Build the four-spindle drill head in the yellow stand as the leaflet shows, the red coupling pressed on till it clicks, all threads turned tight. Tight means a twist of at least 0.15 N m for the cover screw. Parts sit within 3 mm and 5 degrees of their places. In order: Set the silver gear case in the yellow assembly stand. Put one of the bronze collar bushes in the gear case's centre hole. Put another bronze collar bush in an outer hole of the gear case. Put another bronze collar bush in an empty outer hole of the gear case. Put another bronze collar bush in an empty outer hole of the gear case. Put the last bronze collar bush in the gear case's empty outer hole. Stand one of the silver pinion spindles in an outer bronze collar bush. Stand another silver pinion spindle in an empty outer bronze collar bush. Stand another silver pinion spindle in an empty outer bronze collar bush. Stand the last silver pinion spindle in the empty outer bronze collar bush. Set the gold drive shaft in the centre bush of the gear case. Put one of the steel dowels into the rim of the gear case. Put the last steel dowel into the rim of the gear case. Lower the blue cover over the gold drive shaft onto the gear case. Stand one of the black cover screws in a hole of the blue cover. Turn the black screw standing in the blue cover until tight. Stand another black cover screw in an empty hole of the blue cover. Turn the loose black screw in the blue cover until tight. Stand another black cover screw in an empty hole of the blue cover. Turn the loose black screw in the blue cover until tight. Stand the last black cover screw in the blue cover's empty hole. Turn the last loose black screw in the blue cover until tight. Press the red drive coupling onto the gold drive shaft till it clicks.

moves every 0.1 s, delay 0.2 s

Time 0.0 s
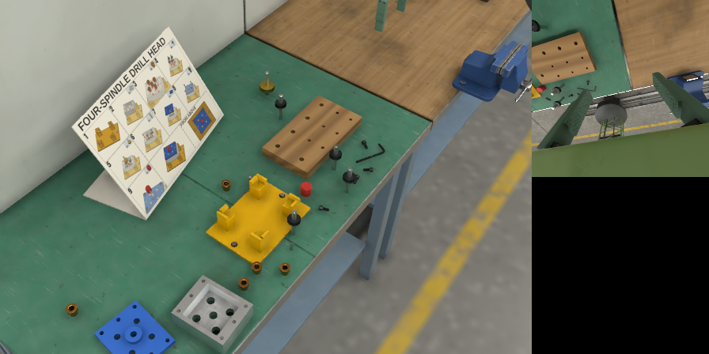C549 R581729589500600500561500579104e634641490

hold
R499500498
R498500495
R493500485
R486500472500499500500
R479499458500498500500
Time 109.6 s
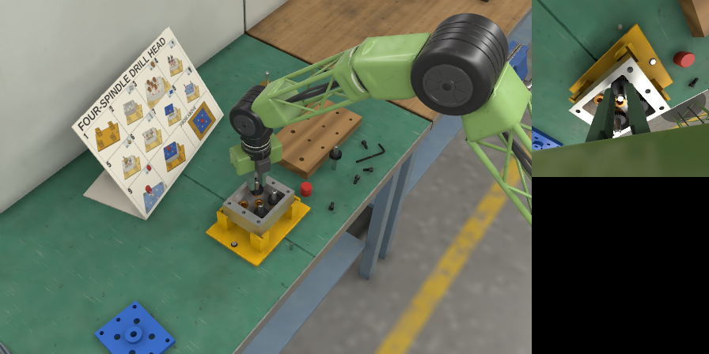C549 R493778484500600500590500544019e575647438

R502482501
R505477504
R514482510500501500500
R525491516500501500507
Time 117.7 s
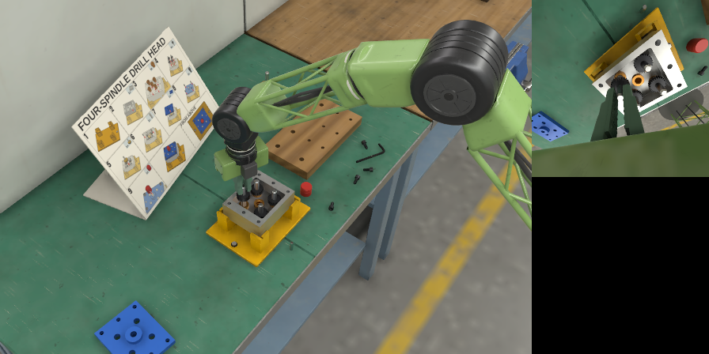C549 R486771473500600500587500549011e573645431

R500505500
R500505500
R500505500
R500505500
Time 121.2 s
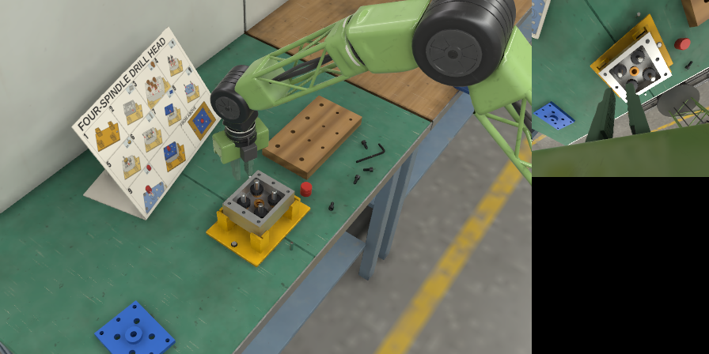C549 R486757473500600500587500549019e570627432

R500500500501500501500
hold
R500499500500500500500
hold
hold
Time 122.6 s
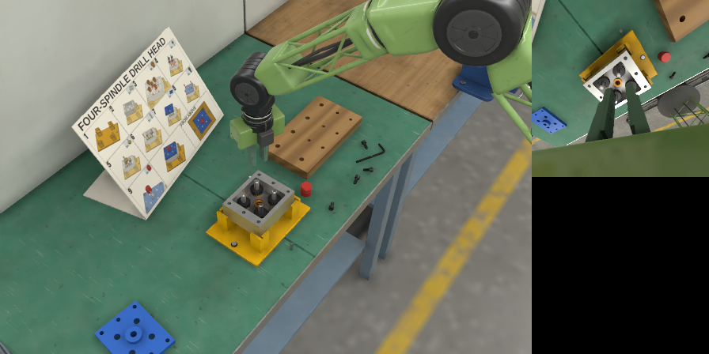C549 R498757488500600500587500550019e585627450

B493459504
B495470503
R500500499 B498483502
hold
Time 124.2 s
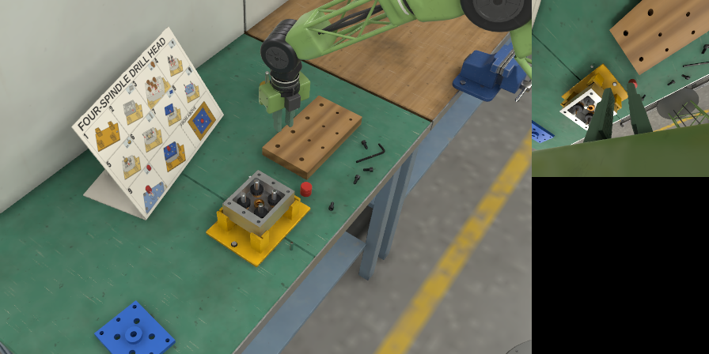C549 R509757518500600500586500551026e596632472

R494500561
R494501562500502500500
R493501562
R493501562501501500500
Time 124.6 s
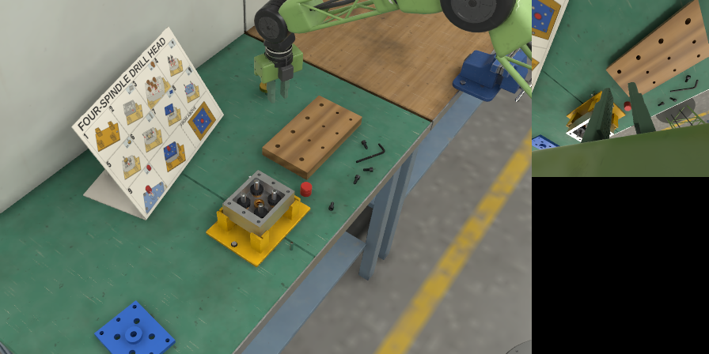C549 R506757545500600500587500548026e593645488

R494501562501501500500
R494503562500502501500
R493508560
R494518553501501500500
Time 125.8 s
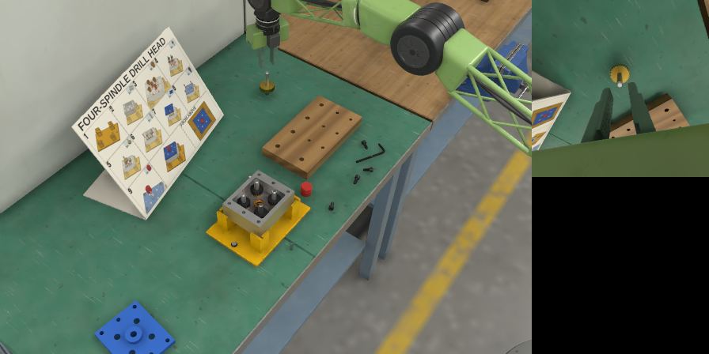C549 R500775595500600500589500545026e587695520

hold
hold
R500503499
R500505499
R500512500
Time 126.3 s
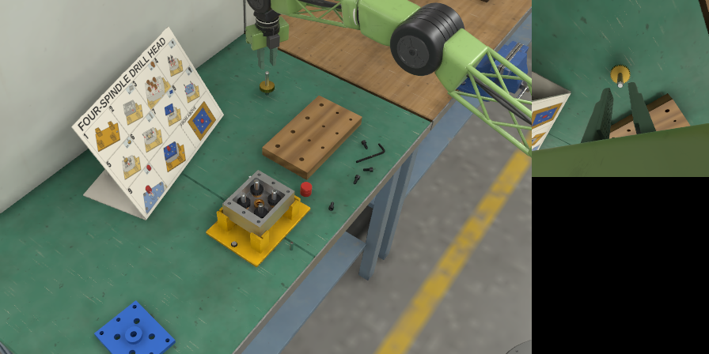C549 R500776595500600500589500545026e587695520

R500518500
R500521500
R500519500
R500513500
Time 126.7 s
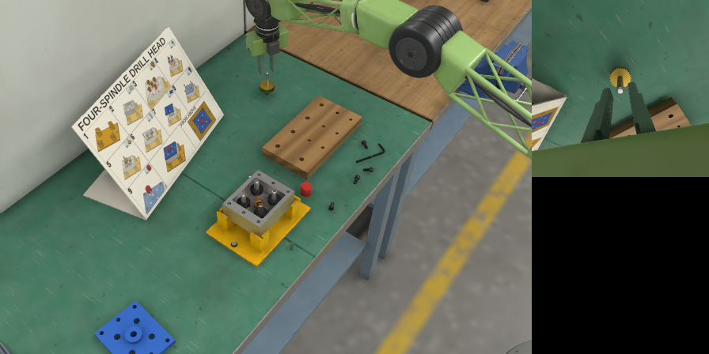C549 R500783594500600500589500545026e586697520

R500507500
R500502500
hold
R500500500500500500474
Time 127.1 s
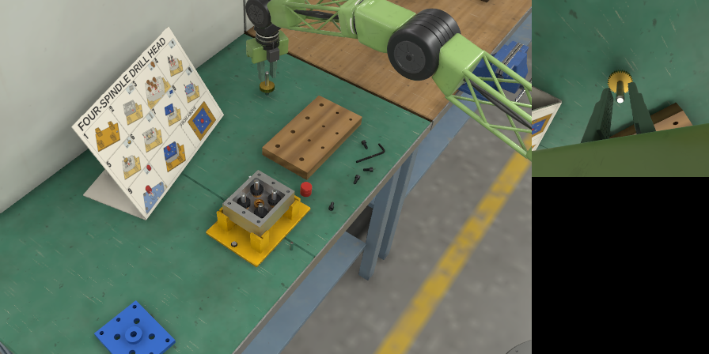C549 R500787595500600500589500545026e586699521

hold
R500500500
hold
hold
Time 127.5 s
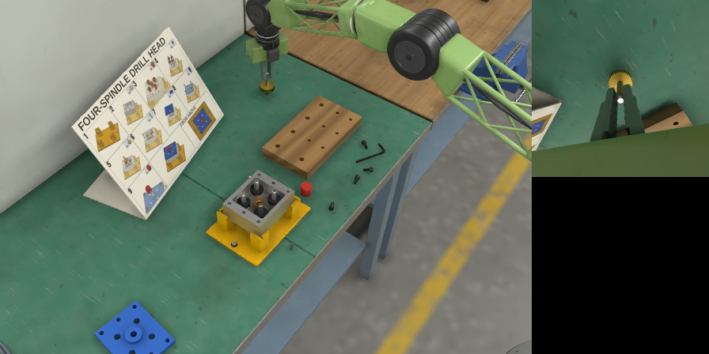C549 R500787595500600500589500545011e586699521

hold
hold
hold
R500497497
R500491492
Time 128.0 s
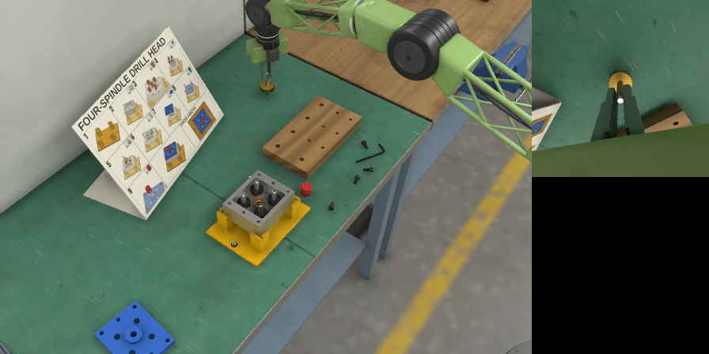C549 R500787595500600500589500545011e586699521

R499476480
R498462468
R497452455
R497451447
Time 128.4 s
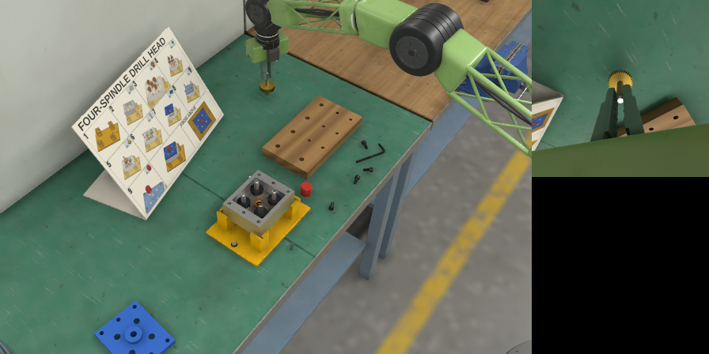C549 R500780588500600500589500545011e586685515

R497451442
R497454440
R496465440
R496478440
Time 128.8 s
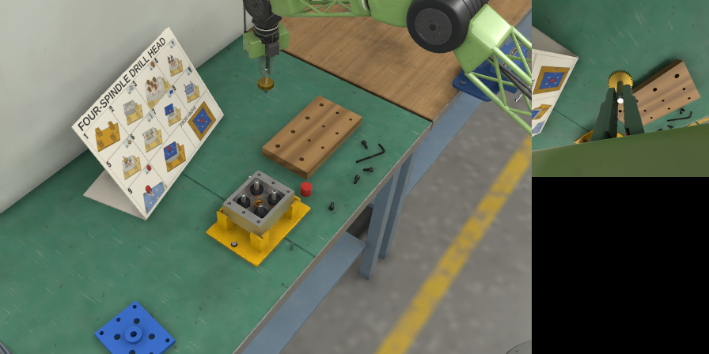C549 R499759565500600501589500545011e589658498

R496490440
R497496440
R497499440
R496500440
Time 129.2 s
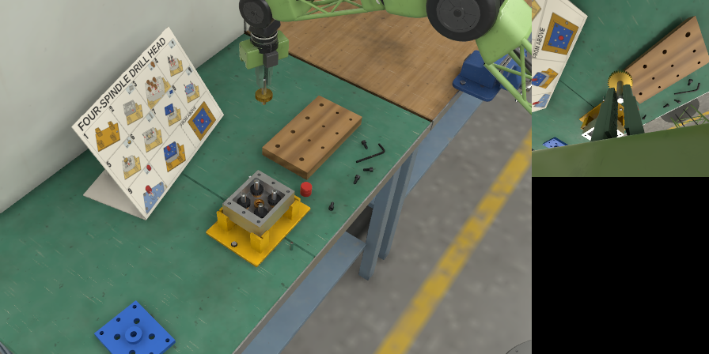C549 R498751538500600500589500545011e590643481

R496499440
R497499440
R497499440
R496499440
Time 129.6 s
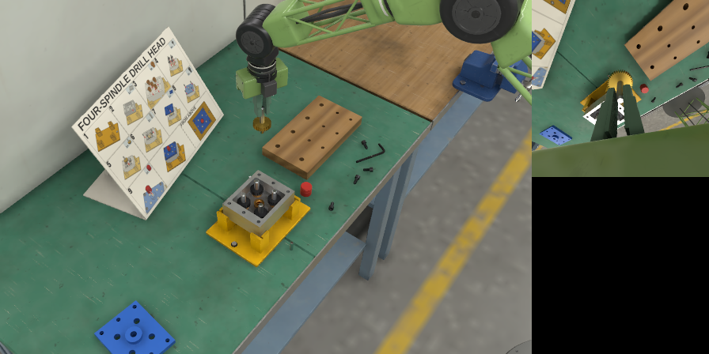C549 R496751514500600500589500546011e590636470

R497500443
R497503448
R498512460
R498522473
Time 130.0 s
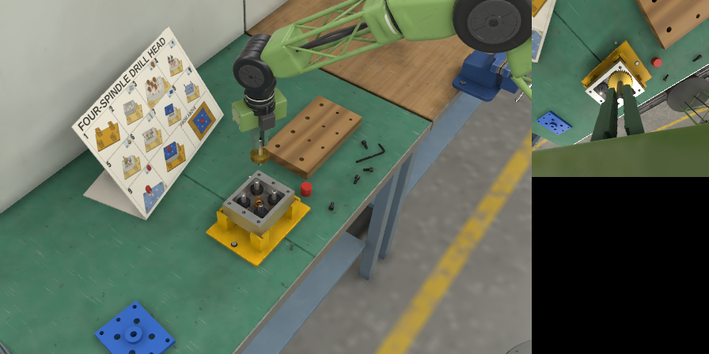C549 R495751485500600500589500545011e590629451

R499529486
R500528494
R500521499
R500512500
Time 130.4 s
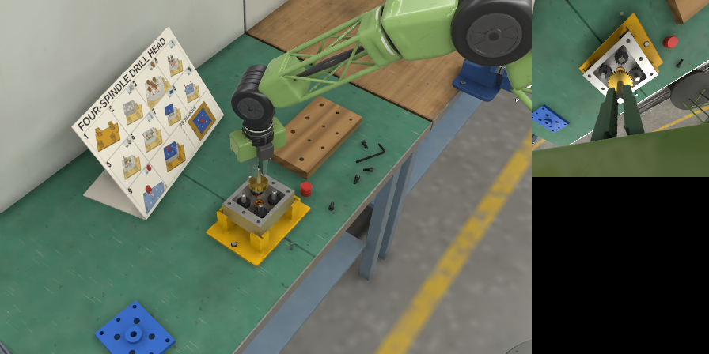C549 R495762475500600500589500545011e585633448

hold
R500500500
hold
hold
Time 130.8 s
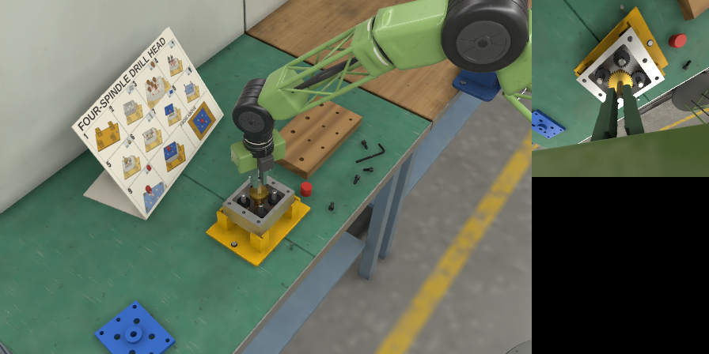C549 R495767475500600500589500545011e584634449

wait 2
R500500500
R500501500
R500503500
R500504500
R500505500
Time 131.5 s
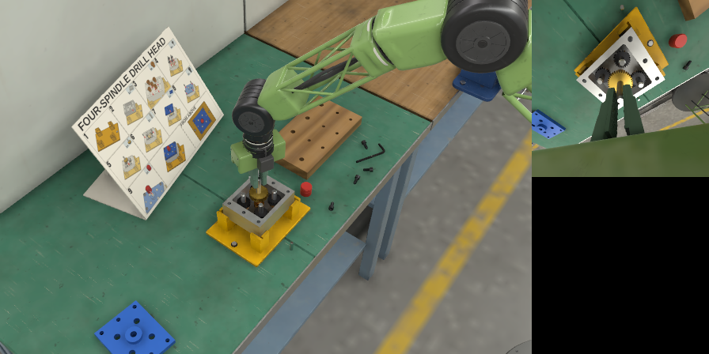C549 R495767475500600500589500545011e584635449

R500505500
R500505500
R500504500
R500504500
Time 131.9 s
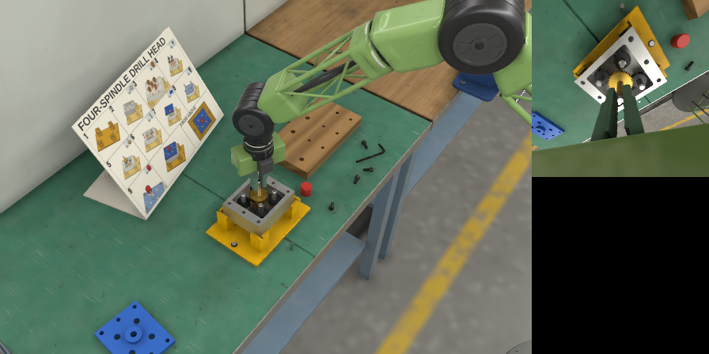C549 R495769475500600500589500545011e583636449

R500505500
R500505500
R500505500
R500505500
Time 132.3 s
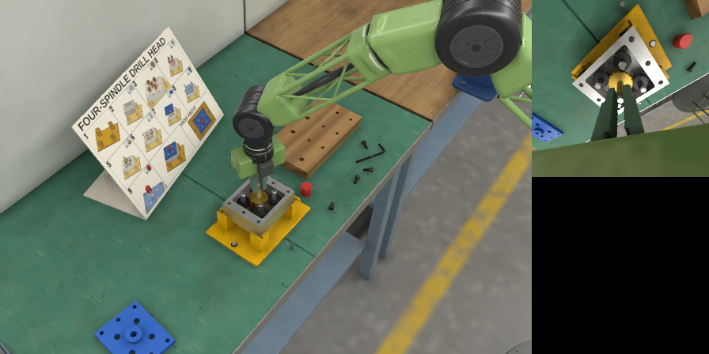C549 R495772475500600500589500545011e582637449

R500504500
R500502500
R500501500
hold
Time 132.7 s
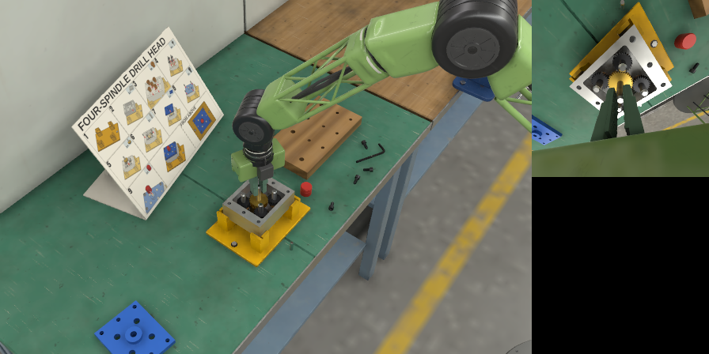C549 R495774475500600500589500545011e581638450

R500502500500500500510
R500502500500500500509
hold
hold
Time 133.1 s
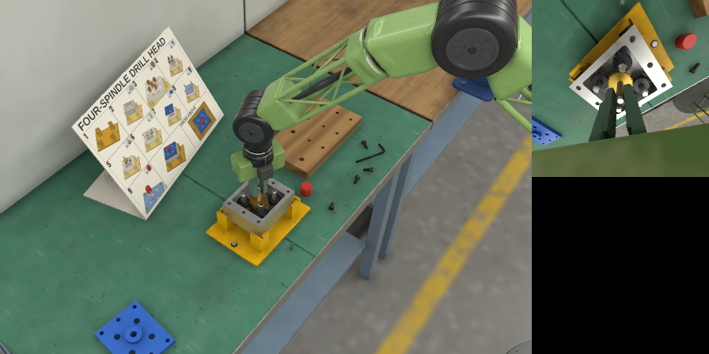C549 R495775475500600500589500545021e581638450

hold
hold
R500495500
R500489499
R501479498500499500500
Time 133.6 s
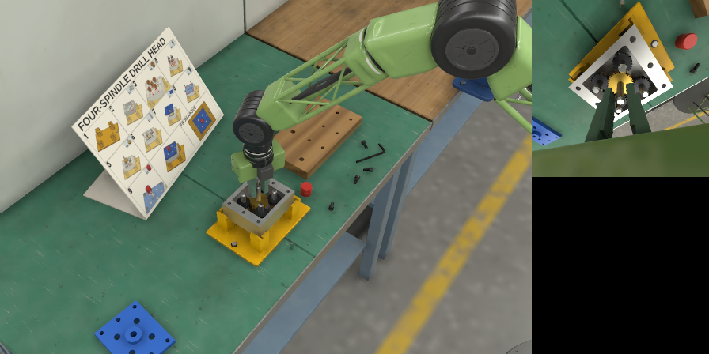C549 R495774475500600500589500545020e581638450

R504474496500497500500
R512481488500492500500
R520494478500487500500
R527512469500482500500
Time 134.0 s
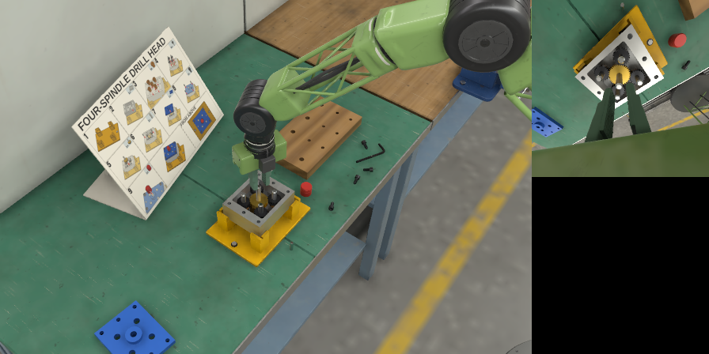C549 R497765472500600500586500551020e586631447

R533526464500478500500
R531539466500479499500
R525544473500483499500
R516540483500490500500
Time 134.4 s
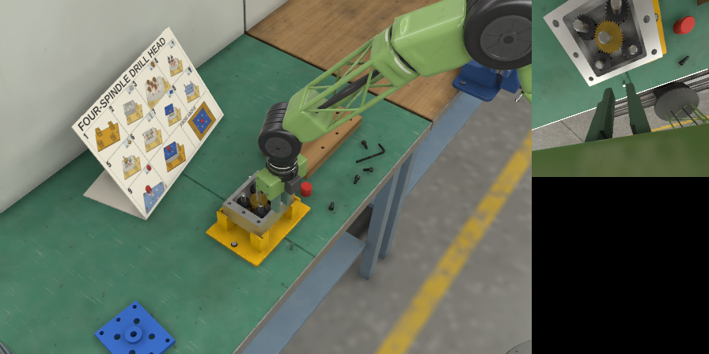C549 R510775458500600500567500574020e588628440

R508532491500495500500
R503520497
R501510500
R501503500
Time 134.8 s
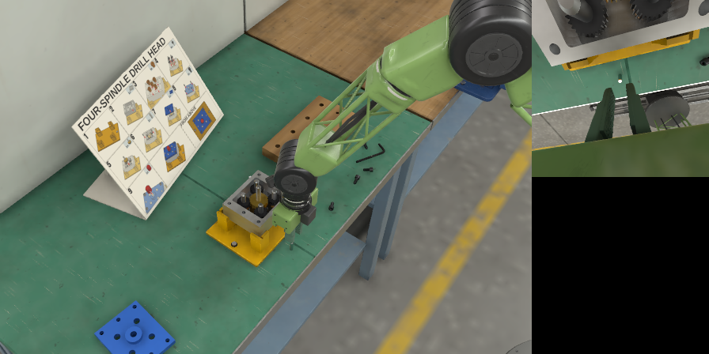C549 R515790453500600501559500581020e582633438

hold
hold
hold
hold
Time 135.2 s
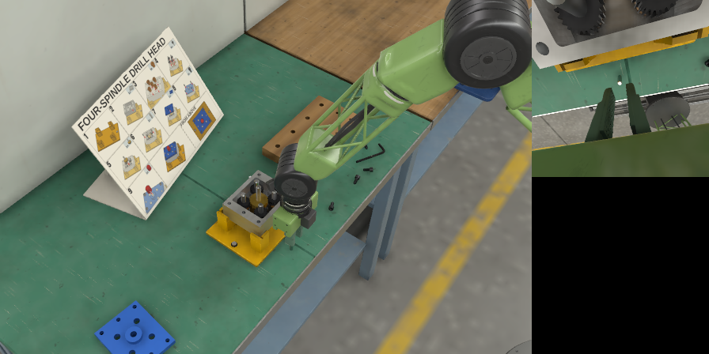C549 R515790453500600500559500581020e582634439

R500503500
R500507500
R500515500
R500520500
R499517501
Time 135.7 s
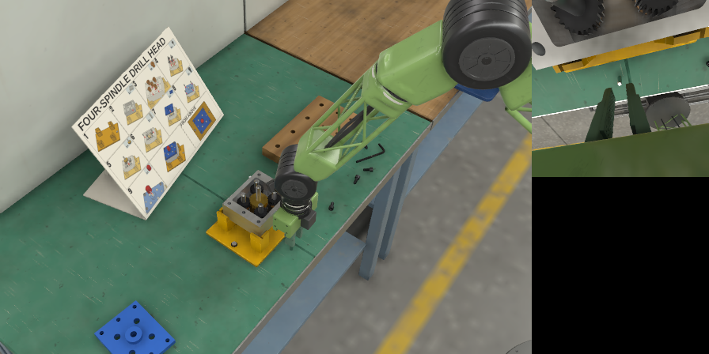C549 R515792453500600500559500581020e581634439

R500510500
R500504500
hold
R500500500499500500480
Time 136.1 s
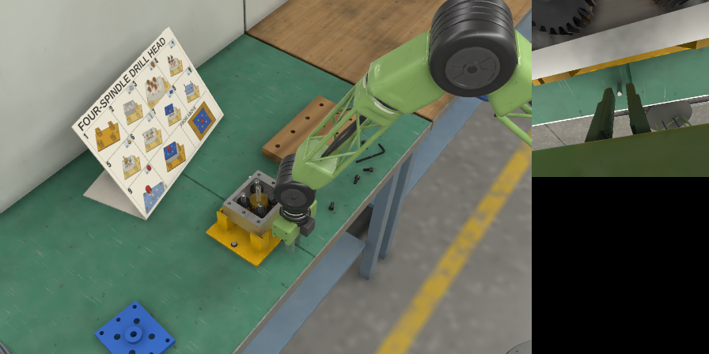C549 R515799453500600500559500581020e578639440

hold
R500500500500500500500
hold
hold
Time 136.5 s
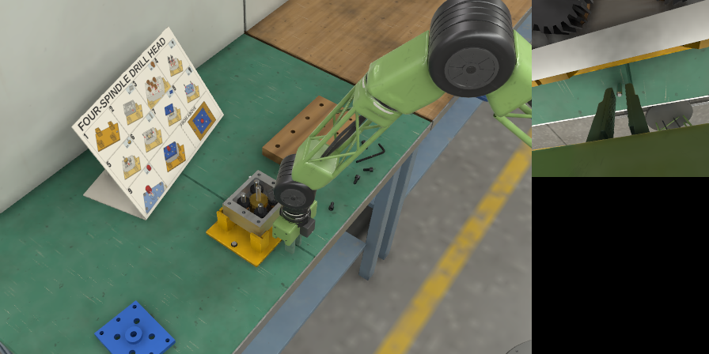C549 R515799453500600500559500581008e578639440

hold
hold
hold
R500495500
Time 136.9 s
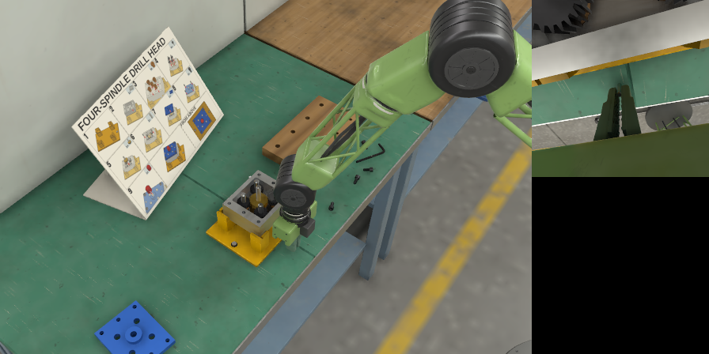C549 R515799453500600500559500581006e578639440

R500489500
R500475500
R499462501
R495452502
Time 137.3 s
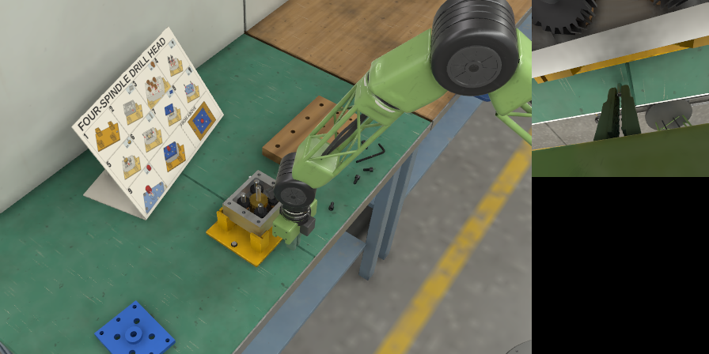C549 R515795453500600500559500581006e581635439

R489450504
R475454509
R462462513
R454478516
